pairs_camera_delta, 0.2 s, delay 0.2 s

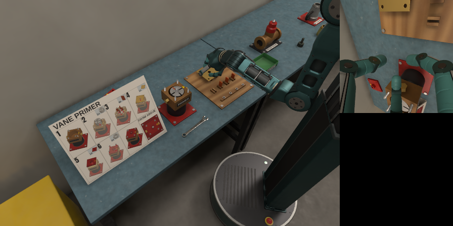R 177 -205 1159, -35 28 90, 8 96 -26, 39, tips 0 -28 152, 24 14 152, -24 14 153. Base. Camera 950, -2 -62 -78

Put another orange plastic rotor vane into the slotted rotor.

position x=+77 y=-11 z=+48 rotation rx=-7.0 ry=+10.5 rz=-7.1 grip=+1 thumb thumb_x=+0 thumb_y=+0 thumb_z=+0 index index_x=+1 index_y=+0 index_z=+0 middle middle_x=+0 middle_y=+0 middle_z=+0 | base forward=+0 left=+0 turn_left=+0.0
